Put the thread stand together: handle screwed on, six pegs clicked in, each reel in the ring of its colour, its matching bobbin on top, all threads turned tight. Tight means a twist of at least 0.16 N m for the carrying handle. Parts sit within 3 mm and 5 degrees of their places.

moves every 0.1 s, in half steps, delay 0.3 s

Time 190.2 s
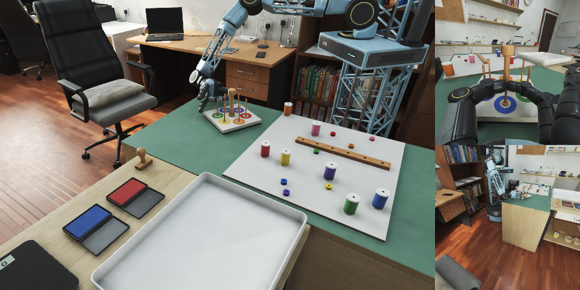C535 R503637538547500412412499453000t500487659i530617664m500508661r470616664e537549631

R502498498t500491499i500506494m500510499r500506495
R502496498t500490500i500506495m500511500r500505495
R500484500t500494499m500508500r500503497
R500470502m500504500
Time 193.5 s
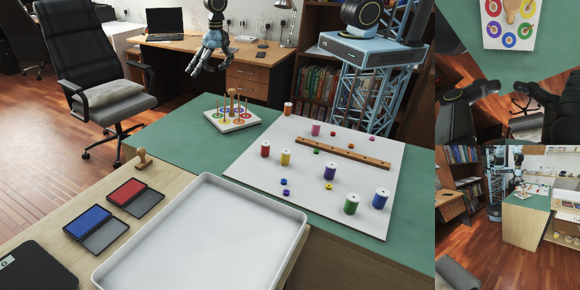C535 R494610555500600500412500453023t500476658i530623659m500521660r470625657e576463582

Rt500452503m500541503
Rm500525497
Rt500485496
hold
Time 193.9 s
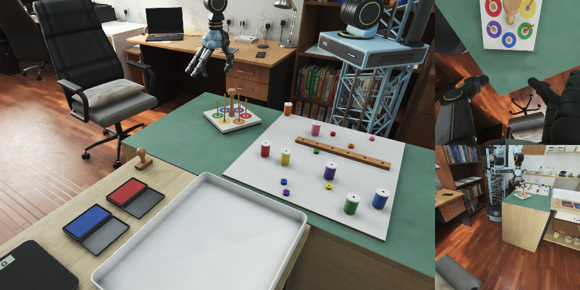C535 R494610555500600500412500453122t500430680i530623659m500575681r470625657e576463582

Rt500498499m500500499
R505492493t500503500m500495500
R513486482500498500500t500507500m500492500
R530486457500490500500t500509500m500490500
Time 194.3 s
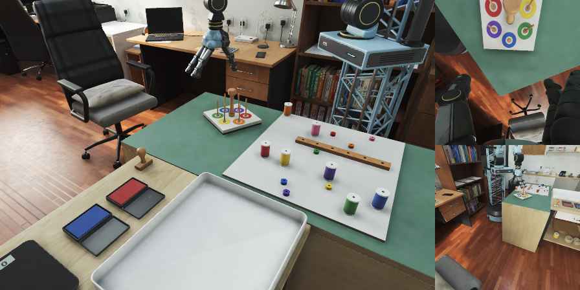C535 R494610555500600500412500453152t500409676i530623659m500590678r470625657e576463582

R546492433500480500500t500510499m500490499
R560500411500470500500t500509499m500490499
R566504402500464500500t500508500m500490500
R571512397500458500500t500507500m500489500
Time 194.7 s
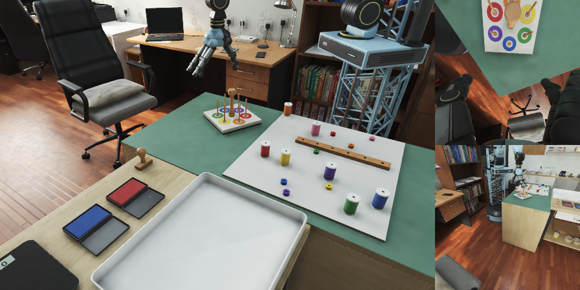C535 R498607549500600500414500448140t500417677i530623659m500580679r470625657e579460579

R574516393500452500500t500506500m500489500
R574516393500448500500t500507500m500488500
R571514399500448498500t500507499m500489500
R568514400500446498500t500508499m500488500
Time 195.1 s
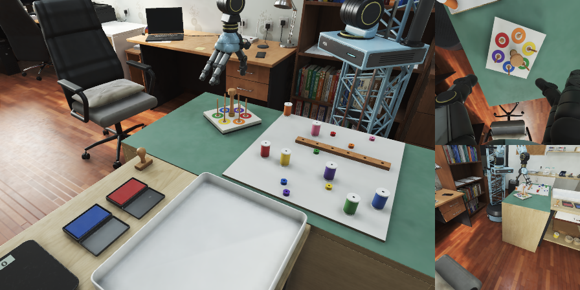C535 R511608531500600500429500430121t500425676i530623659m500569678r470625657e582459573

R568516400498442500500t500508499m500488500
R571516399498440500500t500509500m500488500
R571514399498440500500t500509500m500495500
R569516396500440500500t500510500m500495500
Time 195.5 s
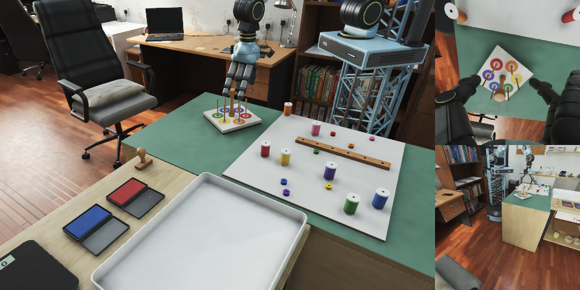C535 R528612506500600501466501406096t500434676i530623659m500553678r470625657e584460562

R569516398500440500500t500510500m500496500
R571516399498440500500t500510500
R570516401498440500500t500510500
R569514398498442500500t500504500i500501499m500493499
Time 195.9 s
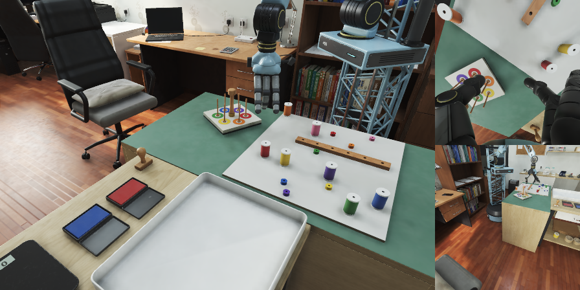C535 R543616484500600501511501401078t500444676i530623659m500545678r470625657e584464553

R569516398500444500500t500501500i500502498m500499500
R571516397500446500500t500502500m500501500
R571516395498448500500t500503500i500503497
R571516397498452500500
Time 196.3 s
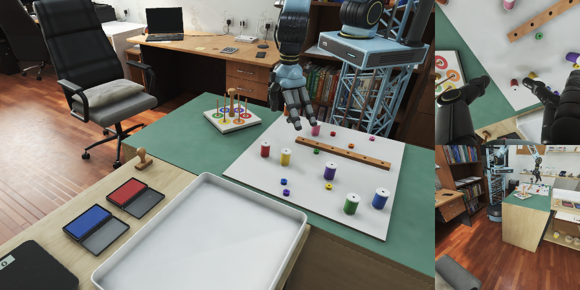C535 R558619463500600500552500415064t500452676i530623659m500540678r470625657e583471541

R571518399498456500500
R568520404498464500500t500502500
R563522409498470500500
R549526429498478500500t500501500
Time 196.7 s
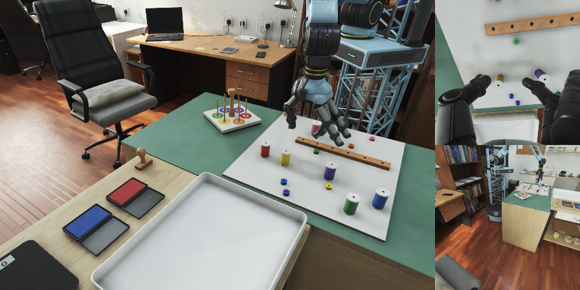C535 R573622441500600501580500440064t500454676i530622659m500542678r470625657e584481527

R535530451500488500500
R519528475498494502500e500528476
R506524491498498502500
R500514500
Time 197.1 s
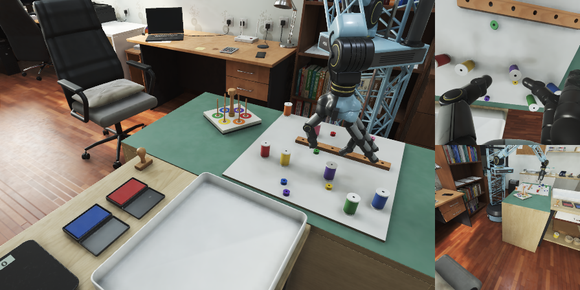C535 R585628424500600501591500458063t500455676i530622659m500542678r470625657e586490515

hold
hold
hold
hold
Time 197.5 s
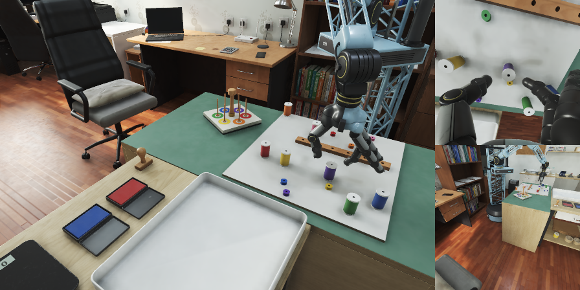C535 R586632421500600500591500459063t500455676i530622659m500542678r470625657e585493514

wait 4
R502512500t500503500i500502498m500498500
R504524503t500506500m500494500
R504536503t500509500m500491500
R502538500t500511500i500503497m500489500
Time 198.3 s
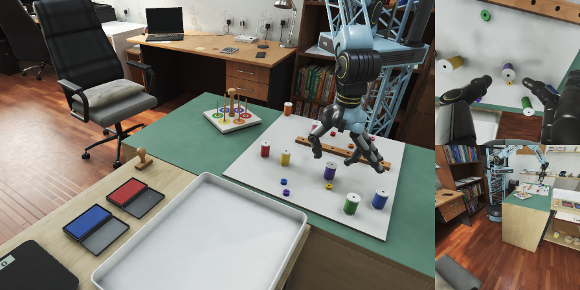C535 R586632421500600500591500459063t500455676i530622659m500542678r470625657e585493514

R500530500t500512500m500488500
R500518500t500512500m500488500
R500508502t500505500m500497500
Rt500505499i500503497m500493498r500499501
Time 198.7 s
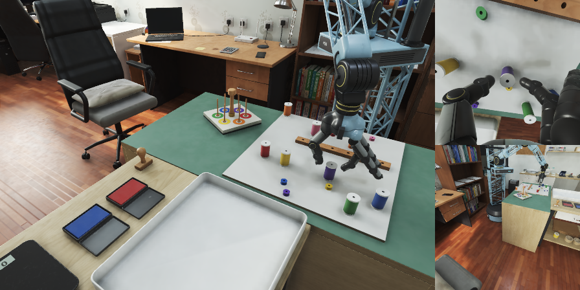C535 R587640421500600500591500459045t500464676i530621660m500532678r470625657e585497511

Rt500510496i500499500m500484494r500496504
Rt500516494i500496503m500474490r500492507
R500498500t500516494i500494505r500491507
Rt500516495i500495504r500492506
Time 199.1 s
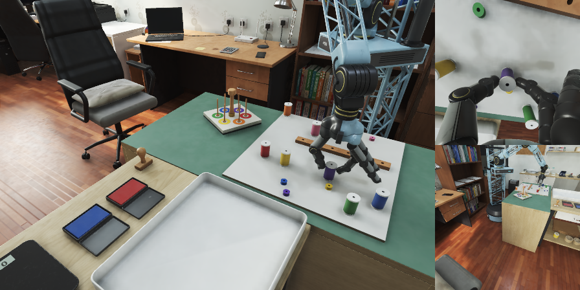C535 R587641422500600500591500459030t500472676i530620661m500525677r470624658e585498511

Ri500496503r500492506
Rr500492505
Ri500497502m500476491r500492505
Rr500493504
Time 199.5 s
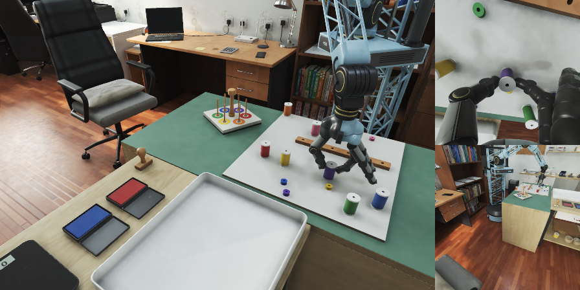C535 R587641422500600500591500459027t500473675i530612667m500523677r470615665e585498511

Rr500493504
Ri500499500r500493504
R500496500
R500484500i500498501r500496502
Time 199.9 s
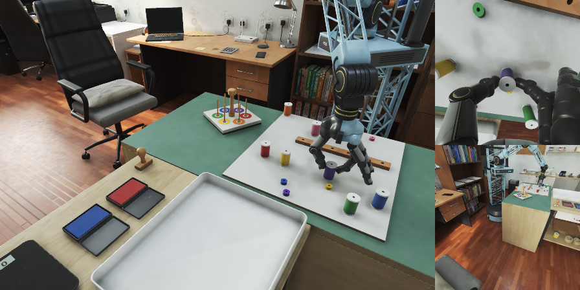C535 R587641422500600500591500459027t500473675i530608670m500524677r470605671e585498511

R497466506i500494503r500497501
R485442526
R469426551500502500500i500494503r500497501
R452428577i500495503r500497501
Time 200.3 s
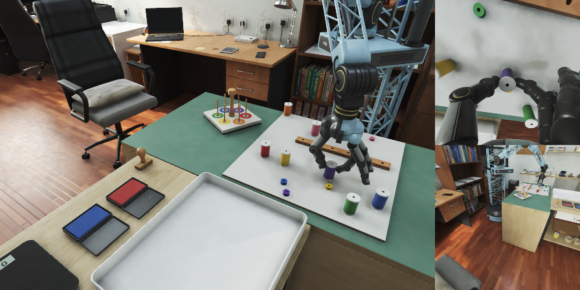C535 R587639421500600500591500459027t500474675i530607671m500524677r470599675e585496512

R441442595500502498500i500495502
R435456604502504498500
R432464608502504498500
R432470610502504498500i500498501
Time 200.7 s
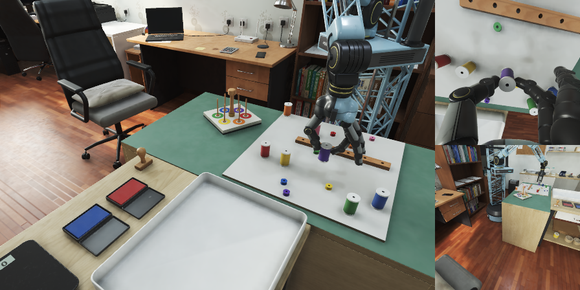C535 R579625434499600499591500458027t500474675i530599675m500524677r470595676e583482527

R432474610
R432474610502504500500
R432474610500504500500
R432474610500506500500
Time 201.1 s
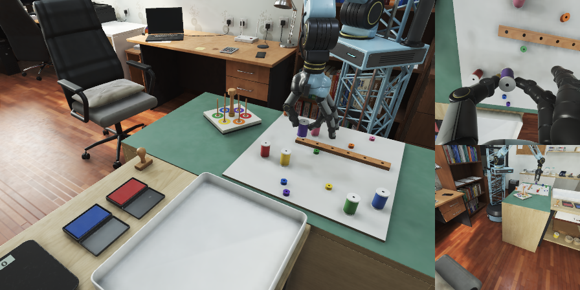C535 R565618456500600500590500456027t500474675i530596676m500524677r470595676e579472546

R432474610
R434474608502504498500
R434474608502504498500e496482581
R432474608502504500500e498482579
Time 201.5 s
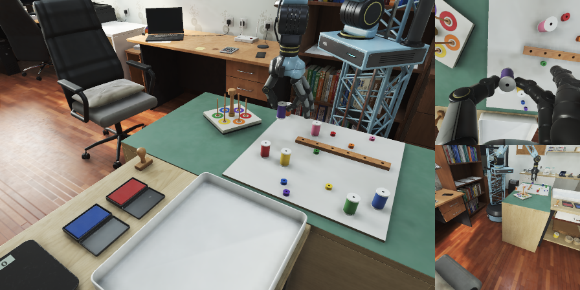C535 R552613477500600499588500453027t500474675i530595676m500524677r470595676e578466559

R432476608502504500500
R432478610502504500500
R432484608500504500500
R435496604500504500500
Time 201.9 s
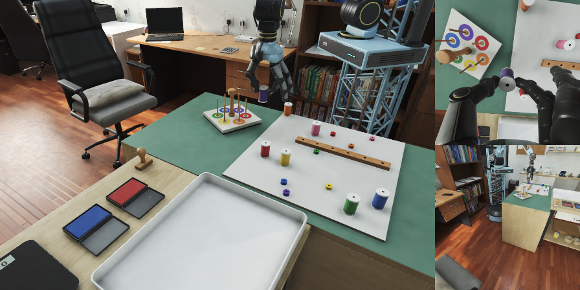C535 R536607502500600500587500451027t500474675i530595676m500524677r470595676e578460581

R441510595
R455528573
R471542548
R486540522
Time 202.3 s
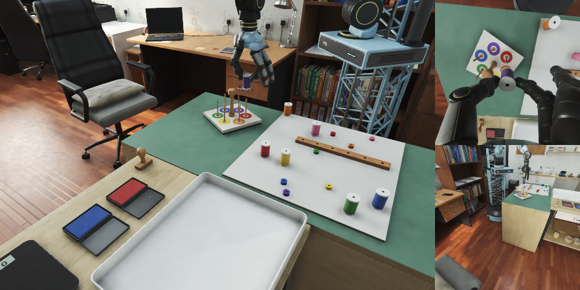C535 R524604522500600499586500449027t500474675i530595676m500524677r470595676e578460592

R497528506
R502514500
hold
hold
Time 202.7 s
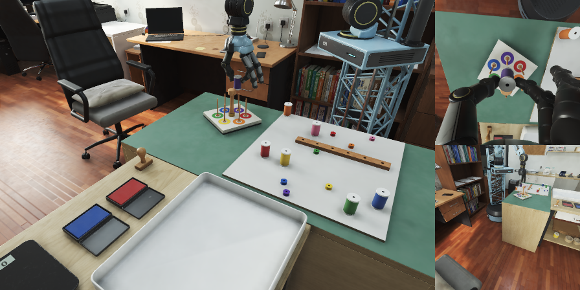C535 R517611534500600500586500448027t500474675i530595676m500524677r470595676e574463597

hold
hold
hold
hold
hold
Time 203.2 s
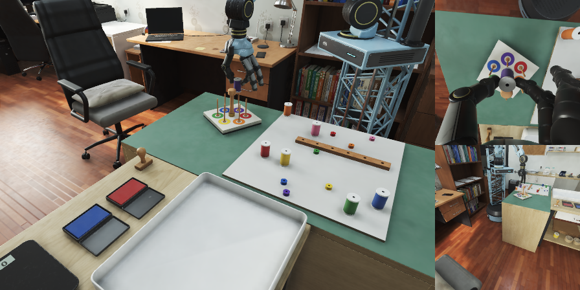C535 R517613534500600500586500448027t500474675i530595676m500524677r470595676e573464596

hold
R500500502
R501502504
R503506507500500498500
R505506509
R505506509
R505506509498500500500
R503508507
R503510507
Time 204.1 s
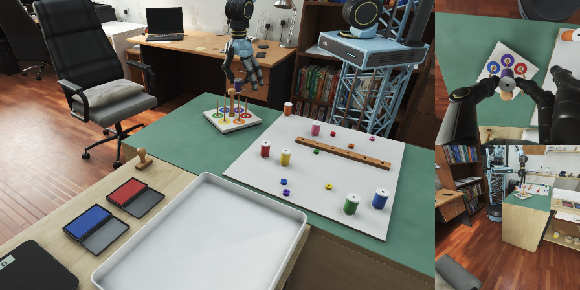C535 R517614535501600500586499448027t500474675i530595676m500524677r470595676e573464597

R503510505
R502508502
R500508500
R500508498
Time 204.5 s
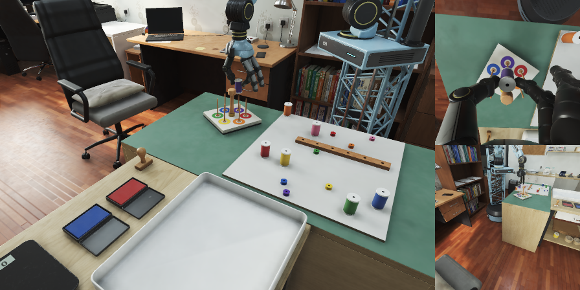C535 R518616537501600499586499448027t500474675i530595676m500524677r470595676e572465598

R500508498
R500508500
R500506502
hold
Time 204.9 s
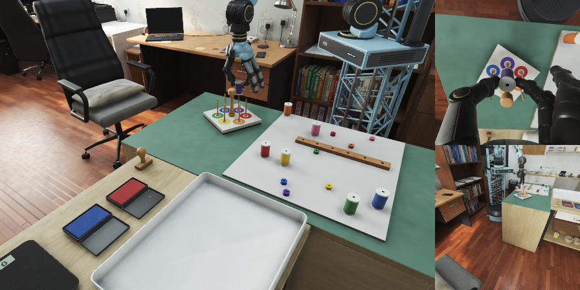C535 R518618537501600499586499448027t500474675i530595676m500524677r470595676e571466597

hold
R502512500t500514495m500479492
R502530500t500511497m500483495
R500550500t500509498m500486496
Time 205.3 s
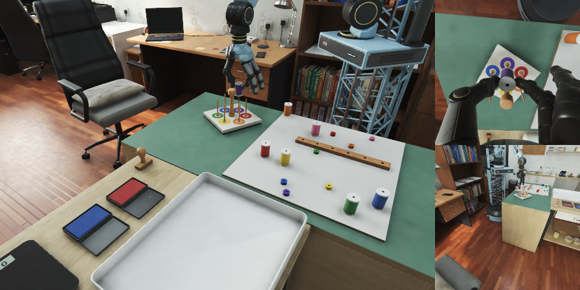C535 R518619537501600499586499448027t500474675i530595676m500524677r470595676e571466597

R500562500t500508498m500488497
R502562498t500507498m500489497
R500550500t500506498m500490497
R500534500
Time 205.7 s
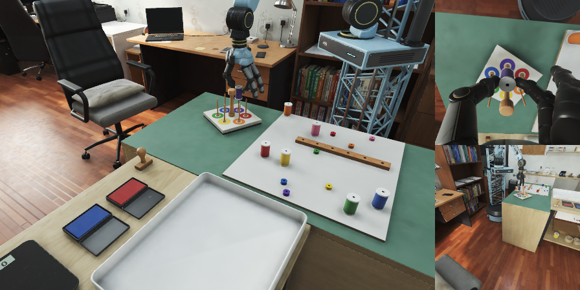C535 R518627537501600499586499448028t500473675i530595676m500524677r470595676e566471595

R500520500t500505498m500491497
R500508500
R500502500t500505499m500492498
hold
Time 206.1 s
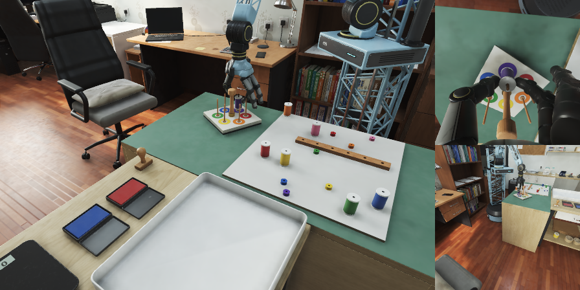C535 R518636537501600499586499448028t500473675i530595676m500525678r470595676e562475592

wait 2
Rt500504499m500494499
R500502500502502500500t500501500m500498500
Rt500499500m500501500
R500500500500500500500
